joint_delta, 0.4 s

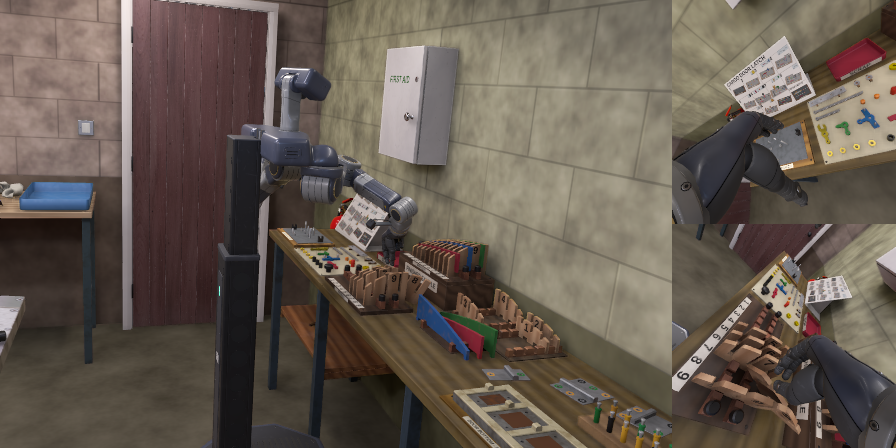R joints -53 91 108 117 -56 -105 -154, 380 -105 157, 17 4 -98, 8 100 5, 6, tips 15 36 124, 24 58 126, 6 57 125, -10 40 63, -21 39 57. L joints 107 60 -29 91 66 -109 -28, 221 611 288, -1 0 -100, -97 -26 1, 96, tips 15 12 123, 21 -106 124, 4 -106 125, -13 -107 122, -28 -104 102. Torso joints 670. Base. Camera -467 -1918 710, 33 92 -22, 95 -32 7

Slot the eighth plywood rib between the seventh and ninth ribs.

R657537551388463499580514t500493500i500506500m500507500r500500503l500500502 L500504502498502498501500 T498 B500500500
